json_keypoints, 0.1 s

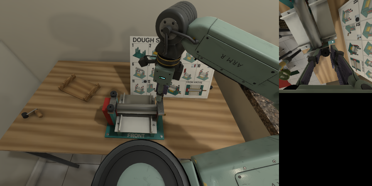R 511 -69 982, 0 0 -100, 94 -34 0, 30. Base. Head 2 52. Camera 231 2 1339, 62 2 -79, 3 -100 0
{"arm": {"points": [510.9, -69.4, 1101.8, 487.2, -60.7, 981.9, 533.8, -77.8, 981.7]}, "base": [0.0, 0.0, 0.000], "head": [0.027, 0.907]}

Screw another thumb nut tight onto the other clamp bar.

{"arm": {"points": [510.9, -69.2, 1101.8, 485.8, -72.0, 981.9, 535.2, -66.5, 981.7]}, "base": [0.2, -0.1, 0.000]}
